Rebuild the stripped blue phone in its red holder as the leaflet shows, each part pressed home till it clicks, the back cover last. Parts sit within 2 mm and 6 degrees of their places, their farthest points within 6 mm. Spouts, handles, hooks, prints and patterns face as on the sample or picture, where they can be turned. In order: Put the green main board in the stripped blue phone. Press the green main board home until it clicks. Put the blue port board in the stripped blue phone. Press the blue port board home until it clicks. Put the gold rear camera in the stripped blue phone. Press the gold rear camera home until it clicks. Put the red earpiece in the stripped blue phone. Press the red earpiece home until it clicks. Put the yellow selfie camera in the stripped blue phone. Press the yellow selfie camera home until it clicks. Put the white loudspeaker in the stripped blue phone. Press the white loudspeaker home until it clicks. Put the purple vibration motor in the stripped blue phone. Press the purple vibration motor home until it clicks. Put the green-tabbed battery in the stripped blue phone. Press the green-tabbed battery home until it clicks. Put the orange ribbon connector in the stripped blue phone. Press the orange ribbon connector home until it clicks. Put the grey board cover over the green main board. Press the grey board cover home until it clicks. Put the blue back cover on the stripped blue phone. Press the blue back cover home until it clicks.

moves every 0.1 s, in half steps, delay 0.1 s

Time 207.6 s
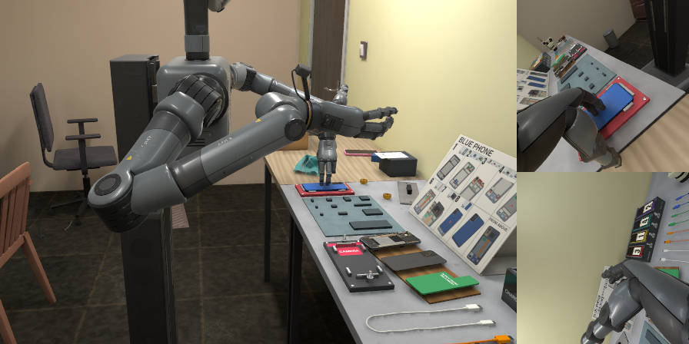C518 R562546508560483578576542451096t517487622i529606623m506607625r482607621e441583457 L565644675499599510499490599080t517503624i528406625m506407624r487460566e491556695

L499530502m500494502
L498512503513498501500
L498496503i500496500m500493501
R505500503 L498482503i500498500m500492501
L499472502i500501500
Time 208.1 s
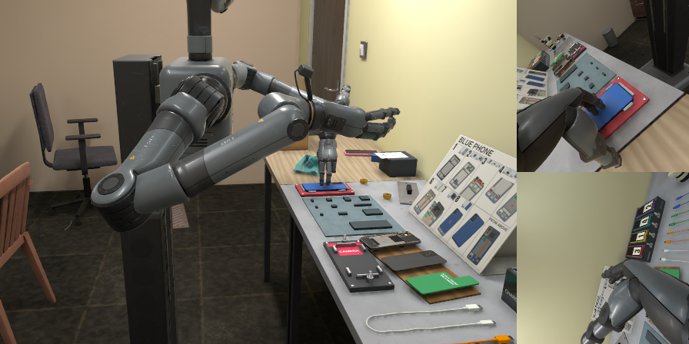C518 R564547508560483578576542451096t517487622i529606623m506607625r482607621e441583457 L565643675499599514499486599085t517503624i528402625m506401625r487460566e490553696

L500468500m500501500
L498480499m500504499
R501500503 Lm500504499
hold
L499502502m500501500
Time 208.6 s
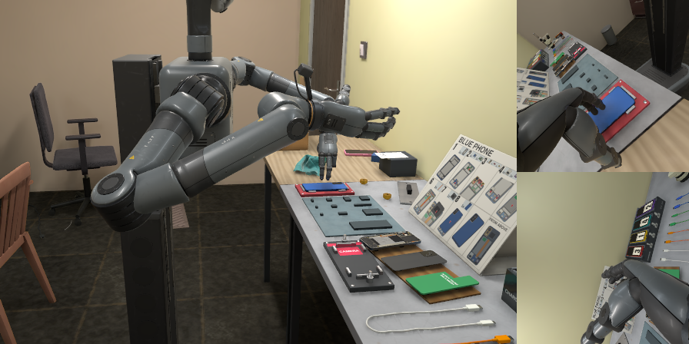C518 R564547508560483578576542451096t517487622i529606623m506607625r482607621e442583457 L565638675499599516499484599083t517503624i528404625m506403624r487460566e489550696

hold
R498500496 L501500498
L501500498
hold
hold
